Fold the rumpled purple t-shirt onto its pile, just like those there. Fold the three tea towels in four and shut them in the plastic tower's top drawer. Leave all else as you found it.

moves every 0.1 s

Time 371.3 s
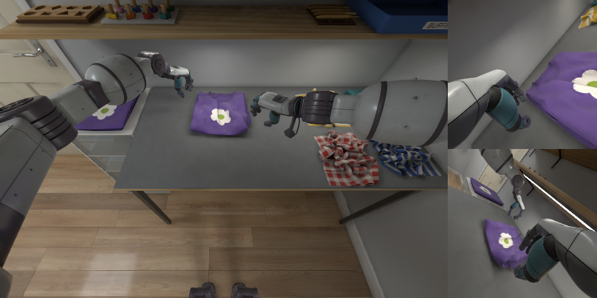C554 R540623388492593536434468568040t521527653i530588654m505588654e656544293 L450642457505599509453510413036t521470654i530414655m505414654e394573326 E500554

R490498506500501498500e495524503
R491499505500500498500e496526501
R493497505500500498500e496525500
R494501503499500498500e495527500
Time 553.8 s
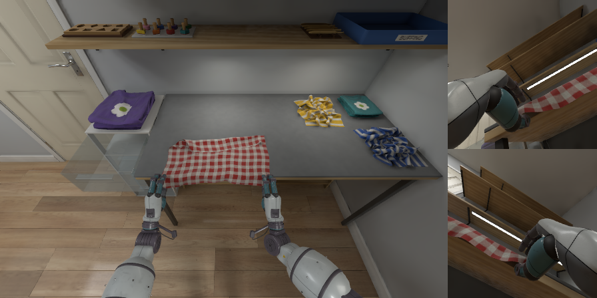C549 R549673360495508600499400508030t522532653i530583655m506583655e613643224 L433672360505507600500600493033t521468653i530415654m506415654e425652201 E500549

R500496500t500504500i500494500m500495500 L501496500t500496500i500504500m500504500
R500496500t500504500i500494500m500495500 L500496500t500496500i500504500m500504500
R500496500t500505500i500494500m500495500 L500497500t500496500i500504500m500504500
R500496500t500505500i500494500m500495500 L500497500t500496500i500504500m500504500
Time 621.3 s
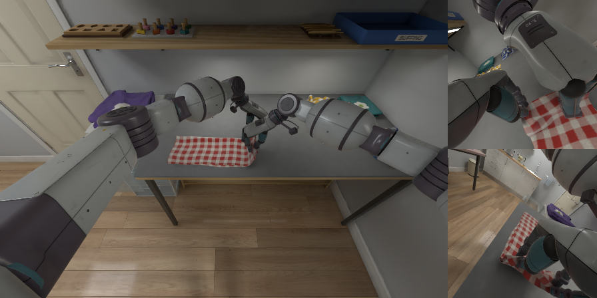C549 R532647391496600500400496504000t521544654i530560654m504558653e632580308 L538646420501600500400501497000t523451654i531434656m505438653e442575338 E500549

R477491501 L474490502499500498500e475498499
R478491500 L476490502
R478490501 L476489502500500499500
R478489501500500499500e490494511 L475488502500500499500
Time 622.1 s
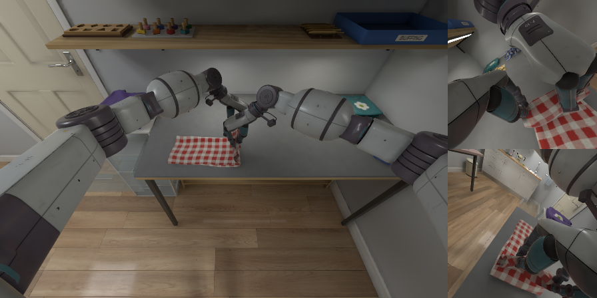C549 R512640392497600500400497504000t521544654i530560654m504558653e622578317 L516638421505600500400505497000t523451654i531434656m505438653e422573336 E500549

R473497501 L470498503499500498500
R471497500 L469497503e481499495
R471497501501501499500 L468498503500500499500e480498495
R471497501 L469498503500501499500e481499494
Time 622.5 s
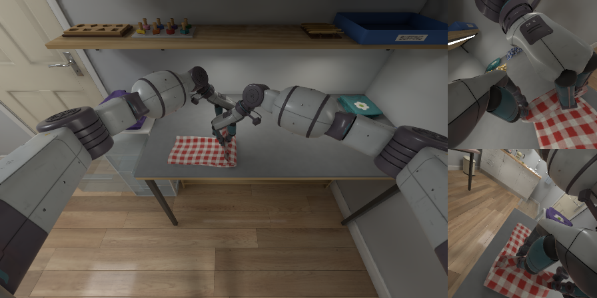C549 R500638392499600500400499505000t521544654i530560654m504558653e614578322 L503637422507600500400507497000t523451654i531434656m505438653e413573333 E500549

R471497500500501499500 L469499502500500498500e482501494
R472498500 L469498503
R472497501500501500500 L469498503500500499500
R472500500500502499500e481498510 L470501503500501499500
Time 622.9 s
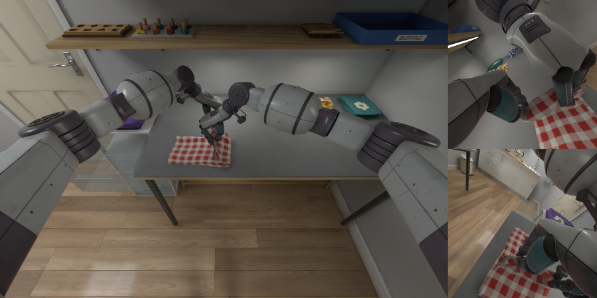C549 R488638392500600499400500506000t521544654i530560654m504558653e605578327 L490636422510600500400510497000t523451654i531433656m505438653e405573330 E500549

R473502500e481498510 L471504503500500499500
R474504501501501499500e480499509 L472505504500500499500
R475508500500502499500 L472507503500500499500
R476508500500502499500 L474508503500500498500
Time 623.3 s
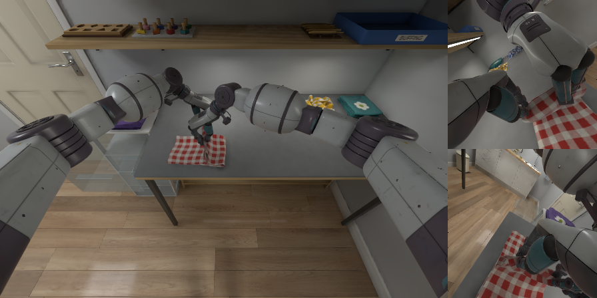C549 R477640393501600499400501508000t521544654i530560654m504558653e596577331 L479638423512599499401512498000t523451654i531433656m505438653e400575327 E500549

R476508500500502499500 L473509503
R476508500500501499500 L473510503501500499500
R476508500500501499500 L474508503501500499500e492501496
R476509500500502498500 L473509503500500499500e493500496
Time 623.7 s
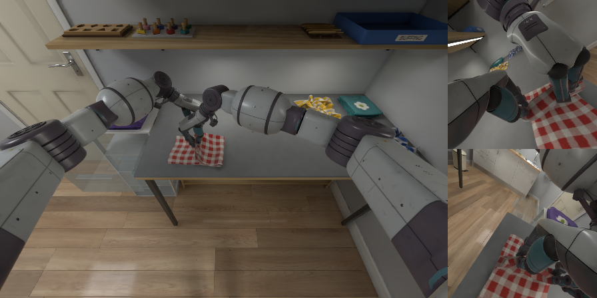C549 R467643393503600499401503510000t520544654i530560654m504558653e587579334 L468642424514599500401514497000t523451654i531433656m505438653e397577325 E500549

R476510500 L473510503500500499500e495502497
R477510500500502499500 L474511503501500499500e496504496
R478512500501502499500 L476513503e498504497
R478514499501502499500 L477514503e500504498
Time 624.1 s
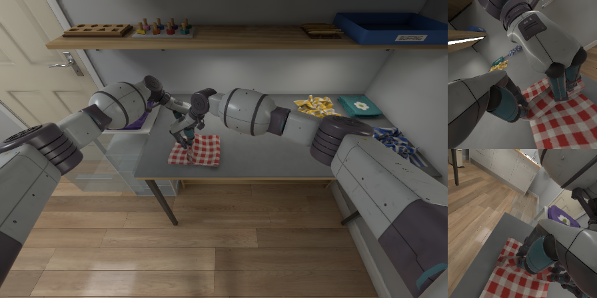C549 R457648394505600499401505512000t520544654i530560654m504559654e577580336 L457647424515599500401515497000t523450654i531433656m505438653e394578323 E500549

R479517499500502498500 L478517503e501505499
R480517499 L478517503
R480516500500501499500 L477517503
R481516499500502499500 L479515503
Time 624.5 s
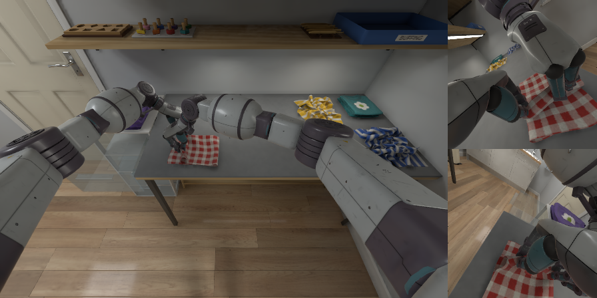C549 R448654394507600499401507513000t520544654i530561654m504559654e567583336 L448653425515599500401515497000t523450654i531433656m505438653e395580322 E500549

R488509499 L487510503
R496504498
hold
hold
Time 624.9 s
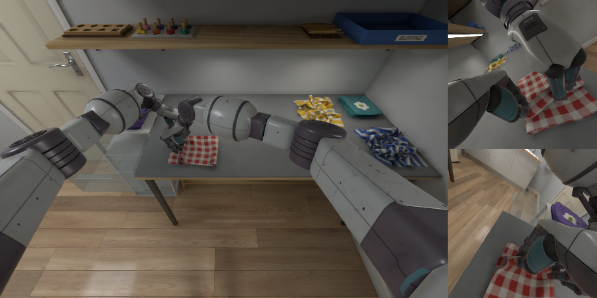C549 R446656394508600499401508514000t520544654i530561654m504559654e563584336 L446655425515599500401515497000t523450654i531433656m505438653e395581322 E500549

hold
hold
R498503498 L497504502
R497506498 L494506502500500501500
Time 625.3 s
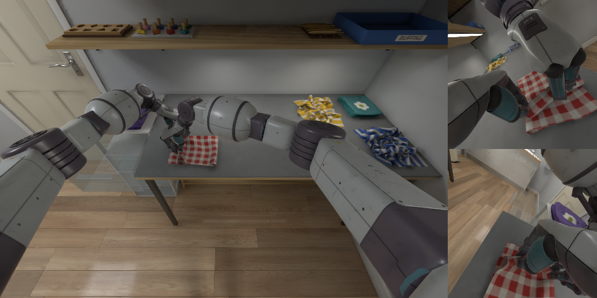C549 R446657394508600499401508514000t520544654i530561654m504559654e563584336 L445656425515599499401515497000t523450654i531433656m505438653e395581322 E500549

R496508497500501501500e499502500 L493508502500500502500
R497507497 L493507503501501502500
R497507497500500501500 L494507502501501502500
R496507497500500501500 L493507502501500502500
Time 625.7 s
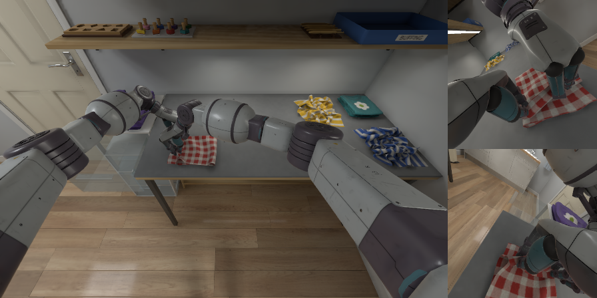C549 R444659394506600499401506514000t520544654i530561654m503560654e562585336 L443659424512599499401512498000t523450654i531433656m505438653e396582322 E500549

R496508497 L492508502501500502500
R497508497500501501500 L492507503501500502500
R498505497 L495504503
hold
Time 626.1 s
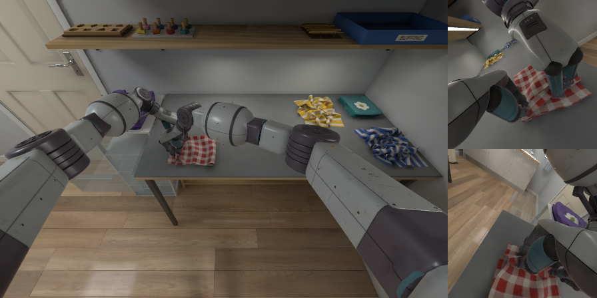C549 R442661394505600499401505515000t520545654i530561654m503561654e560586335 L440661424511599499401511497000t524450654i531433656m505438653e397582323 E500549

hold
hold
R499501498500500500500 L498501503501500502500t503461481
R498501498500500501500t504529488i499485493m503495496 L497501503t501473488i497519491m501502497
Rt502507496i500506499m502510499 L497501503501500502500t499497496i498496499m500489500
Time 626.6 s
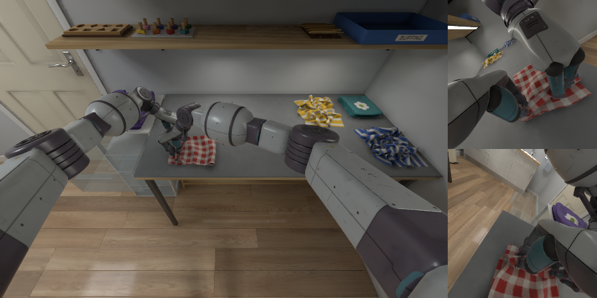C549 R442661394504600500401504514000t520545654i531561654m504562655e560587335 L440661424509600499400509497000t523450654i530432656m506438653e397582323 E500549

R499502498500501501500t501491499i499519501m501519500 L497501503501500503500t498514499i500484500m500481501
R498501498t502486500i498521500m502516499 L498500502501501503500t498519501i501484500m500481502
R498501500500500501500t501485502i498518500m501513500 L499500501501501503500t498519502i501489499
R498501500500500501500t500494501i499507500m501505500 L498501500t499507501i500498499m500496501
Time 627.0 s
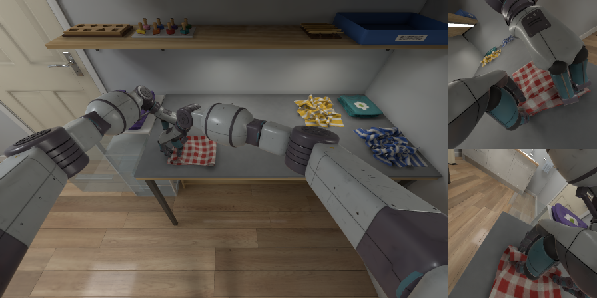C549 R441662393503600500401503514027t521534653i530582654m506581654e560587334 L439661425505600500400505498029t521466653i530416655m506417654e397581323 E500549

R498501500500500502500i500501500 L498500500500500502500t500501500
R498500500t500501500i500498500 L498501499500500502500m500501500
R498500501m500499500 L498500500500500503500i500501500
R498500501500500501500i500499500
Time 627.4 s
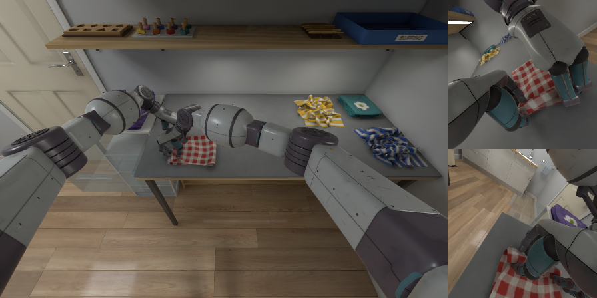C549 R440662393501600500401501514029t521533653i530583654m506583654e560588334 L438661425502600500400502498029t521467653i530417655m506417655e396580323 E500549

R498501500 L499500500500500502500
R499501500 L499501500
hold
hold
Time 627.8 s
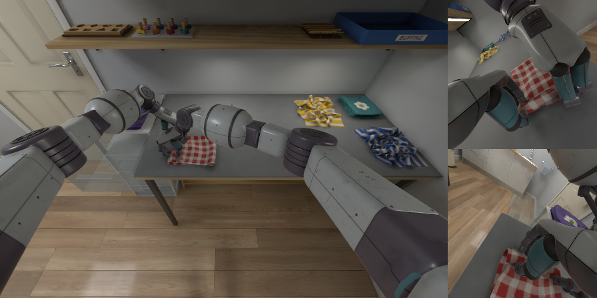C549 R439662393500600500401501514028t521534653i530582654m506582654e559589334 L437661425500600500400500498029t521467653i530418655m506418655e396580323 E500549

hold
hold
hold
L499500499
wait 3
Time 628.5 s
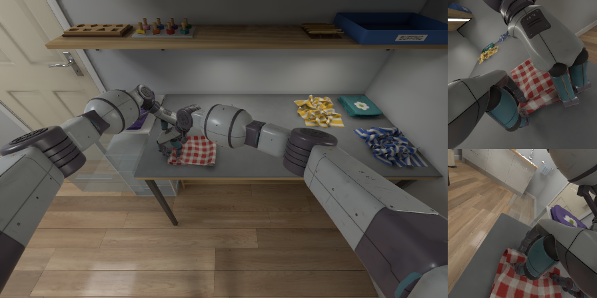C549 R439662394500600500401501514028t521534653i530582654m506582654e560589334 L437661425500600500400500498029t521467653i530418655m506418655e396580323 E500549

R499502500 L499502500
R497504500 L498503500
R493503500 L494503500e500497501
R488501501 L489502500
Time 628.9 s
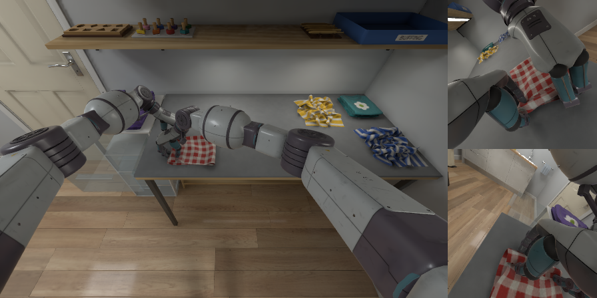C549 R437663394500600500401501515028t521534653i530582654m506582654e558589334 L435662425500600500400500498029t521467653i530418655m506418654e396580323 E500549

R485500500 L486500500
R484501499 L487501500
R486501500 L487500500
R485500500501500501500 L488500500
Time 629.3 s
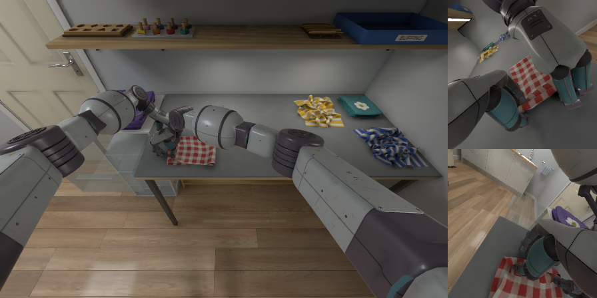C549 R431664394500600500401500514028t521534653i530582654m506582654e551589334 L430662425500600500400500498029t521467653i530418655m506418655e395579323 E500549

R486501501 L487501500
R485501500e486497501 L487501500
R485501500 L487500501
R486501500 L487501501
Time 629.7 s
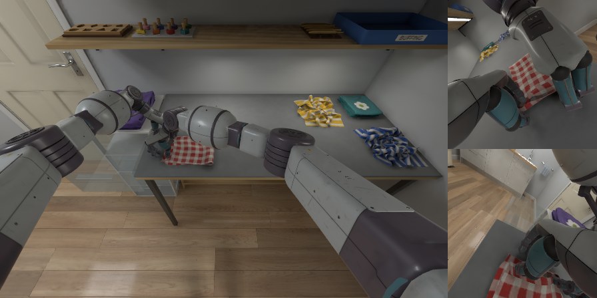C549 R425664394500600500401500514028t521534653i530582654m506582654e545589333 L424662425500600500400500498029t521467653i530418655m506418655e395579323 E500549

R485501499 L488501500
R486500500 L487501500
R485500500 L487500500
R486499501 L488500500
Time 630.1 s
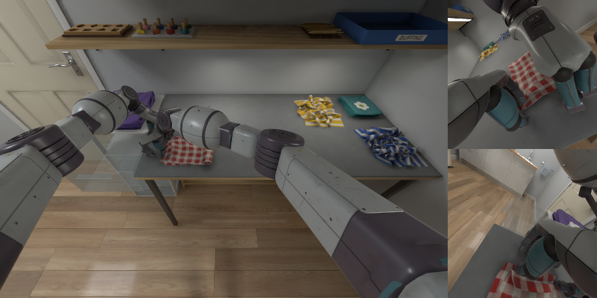C549 R418664394500600500401500514028t521534653i530582654m506582654e538589333 L419663425500600500400500498029t521467653i530418655m506418655e395579323 E500549

R489495500 L490495500500499501500
R493489500500501500500 L492490501500498500500
R495486500 L493486501500498500500
R494486500500501500500 L494487500500498500500
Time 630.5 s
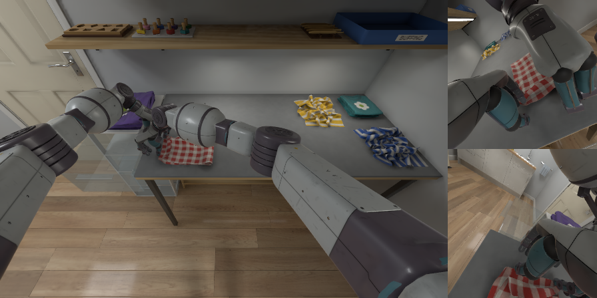C549 R415660394500600500401500515028t521534653i530582654m506582654e536587333 L415658425500600500400500495029t521467653i530418655m506418655e392577322 E500549

R494487500 L494487500500498500500e488491496
R494488500500501500500 L493488500500497500500
R496492500 L495492500
hold
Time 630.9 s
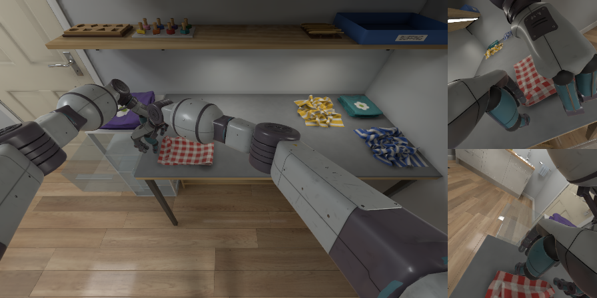C549 R413655394500600500401500516028t521534653i530582654m506582654e535584334 L413654425500600500400500492029t521467653i530418655m506418655e388574320 E500549

hold
hold
hold
hold
R507501500 L506501497500501500500
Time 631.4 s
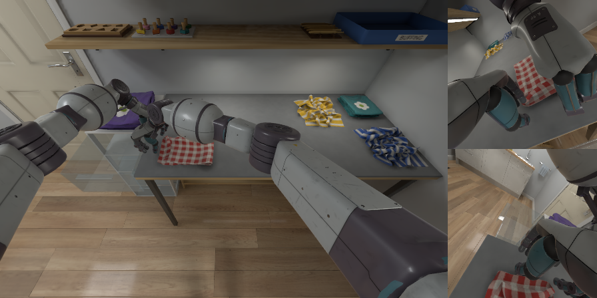C549 R413655394500600500401500517028t521534653i530582654m506582654e535584334 L413654425500600500400500492029t521467653i530418655m506418655e387574320 E500549

R513503500500499500500e514499502 L513502495500502500500
R517503500500498500500 L517503495
R517502500500498500500 L517503495500501500500
R516503500500498500500 L516504494500502500500
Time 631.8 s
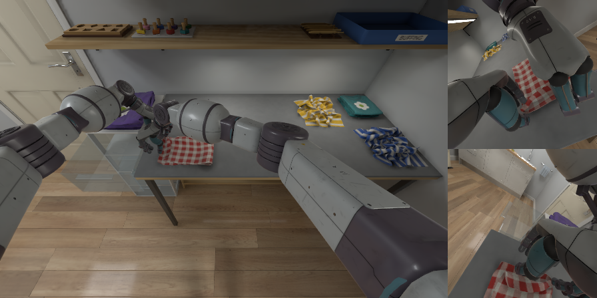C549 R419656394500600500401500514028t521534653i530582654m506582654e541585335 L419655423500600500400500494029t521467653i530418655m506418655e386576319 E500549

R516504500500498500500 L516504494
R516503501 L516502496500502500500
R515504501500499500500 L515503496
R510507500 L510507497
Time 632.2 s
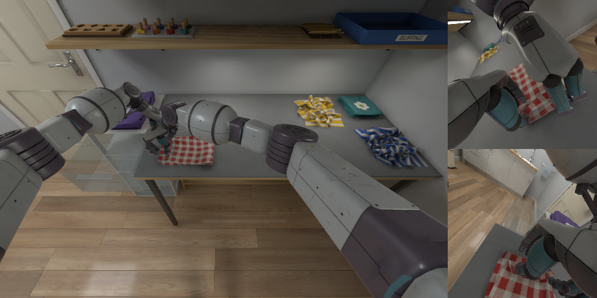C549 R426658394500600501401500512028t521534653i530582654m506582654e547586335 L426657421499600500400499497029t521467653i530418655m506418655e386577318 E500549

R504512500499499500500 L503512498
R500514500 L500514498
R497513500 L498514499
R492508500 L492508499
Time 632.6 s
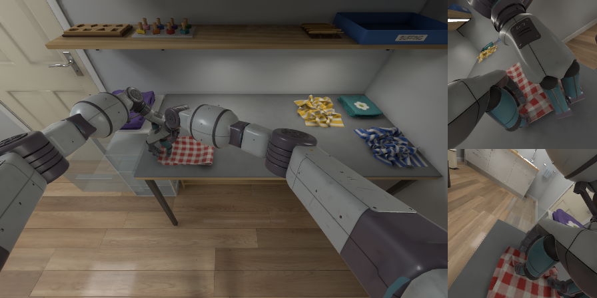C549 R427663394500600500401500512028t521534653i530582654m506582654e546589333 L427662420500600500400500497029t521467653i530418655m506418655e388580318 E500549

R486503500 L486502500
R482500500 L482500500e499495501
R481501500 L481501500e500496502
R481501500 L481501501500500500500e500498501
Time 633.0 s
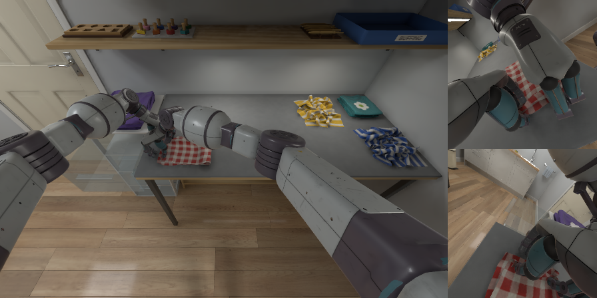C549 R420664394500600500401500511028t521534653i530582654m506582654e538589332 L420663421500600500400500497029t521467653i530418655m506418655e387579318 E500549

R482501500 L482502500e500500501
R483500500 L483501500e499499501
R482499501 L482499500e500498502
R482501500 L481501500e501499502
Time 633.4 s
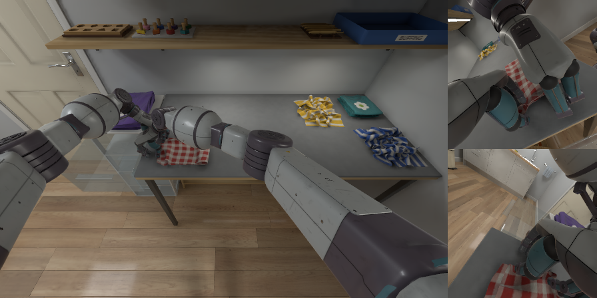C549 R413665394500600499401500511028t521534653i530582654m506582654e529588331 L412663420500600500400500497029t521467653i530418655m506418655e387579318 E500549

R481500500 L482501500e502498503
R482501500 L482501500e502498503
R484499501 L484499501e502498503
R493496500 L493497501e501498502
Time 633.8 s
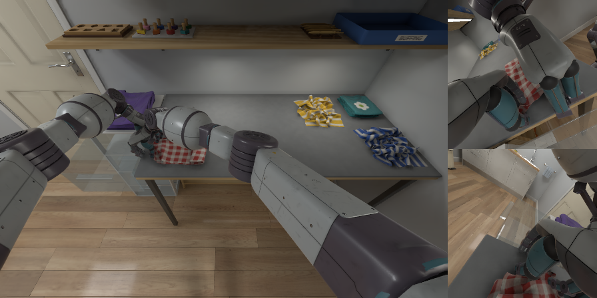C549 R405665394500600499401500511028t521534653i530582654m506582654e520587329 L405663420500600500400500497029t521467653i530418655m506418655e388578319 E500549

R503492499 L504493502e498497501
R509489499 L509489503e497496500
R510490498 L510489502e497496500
R510490500 L509489502e497496500
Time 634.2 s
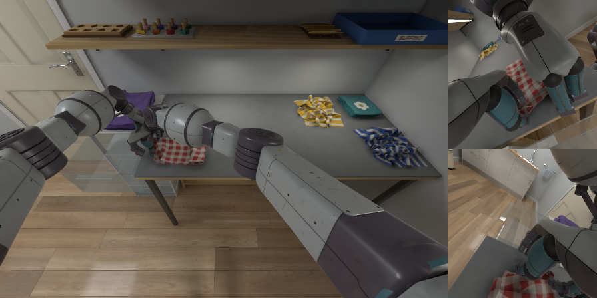C549 R407661393500600500401500512028t521534653i530582654m506582654e525586331 L407660421500600500400500497029t521467653i530418655m506418655e387577319 E500549

R508491499 L507490502e498496501
R505495499 L504495501e499498501
Le499500501
hold
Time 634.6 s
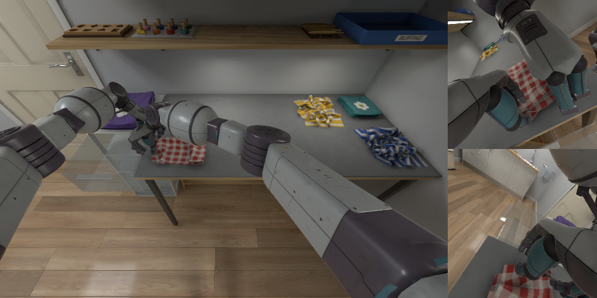C549 R410658393500600500401500512028t521534653i530582654m506582654e529585332 L409657422500600500400500497029t521467653i530418655m506418655e386576319 E500549

hold
R504500500500499499500t500498500i500502500m500502500 L500501500500500499500t500501500i500498500m500498500
R508501499500498499500t500495500i500505500m500506500 L501502500t500505500i500495500m500495500
R509502499500498499500t500491500i500509500m500509500 L501504500500500499500t500508500i500491500m500492500
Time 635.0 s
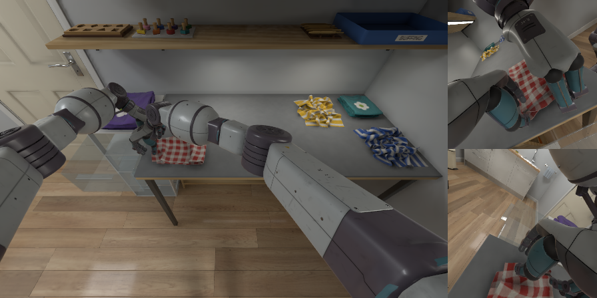C549 R411658393501600500401501510032t521532653i530584654m506585654e530585333 L410658422501600500400501497032t521468653i530416655m506415655e387576319 E500549

R509502499500498499500t500490500i500510500m500510500 L501503500500500498500t500510500i500490500m500490500
R509501498500498498500t500492500i500508500m500507500e507497503 L501503500t500508500i500492500m500492500
R508502498500498498500e506497503 L500503500500500499500
R505504499e502499501 L500504500
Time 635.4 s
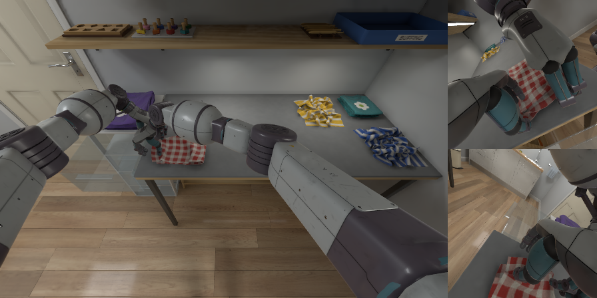C549 R415659392503600501400503507053t521522653i530595655m506594654e533585333 L410659422503600500400503497053t521478653i530405655m506405655e388577319 E500549

R502508500 L500507499
R500508500 L500507500500500499500
R500508500 L500508500
R500508500 L500507500
